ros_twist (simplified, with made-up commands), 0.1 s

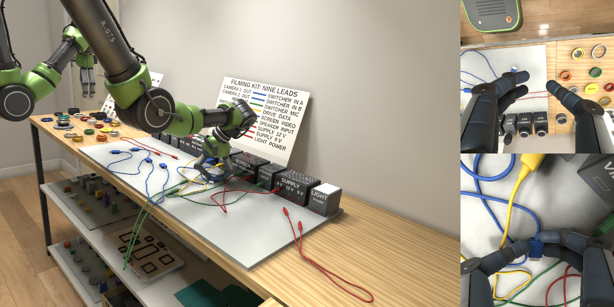R 567 -132 14, 1 0 -100, 67 -74 1, 11, tips 0 -17 129, 12 11 130, -12 13 131. L 372 370 230, 0 0 -100, 18 98 0, 24, tips 0 21 146, 12 -19 147, -12 -20 147. Base. Camera -102 -844 447, 68 66 -33, 71 -70 7

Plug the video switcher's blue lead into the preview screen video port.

right_twist: {linear: {x: -0.007, y: 0.001, z: 0.064}, angular: {x: -0.01, y: -0.10, z: -0.14}}
right_gripper: {position: 0.001}
right_thumb: {thumb_x: 0.000, thumb_y: 0.000, thumb_z: 0.000}
right_index: {index_x: 0.000, index_y: 0.000, index_z: 0.000}
right_middle: {middle_x: 0.000, middle_y: 0.000, middle_z: 0.000}
left_twist: {linear: {x: 0.000, y: 0.000, z: 0.000}, angular: {x: 0.00, y: 0.00, z: 0.00}}
left_gripper: {position: 0.024}
left_thumb: {thumb_x: 0.000, thumb_y: 0.000, thumb_z: 0.000}
left_index: {index_x: 0.000, index_y: 0.000, index_z: 0.000}
left_middle: {middle_x: 0.000, middle_y: 0.000, middle_z: 0.000}
cmd_vel: {linear: {x: 0.000, y: 0.000}, angular: {z: 0.00}}
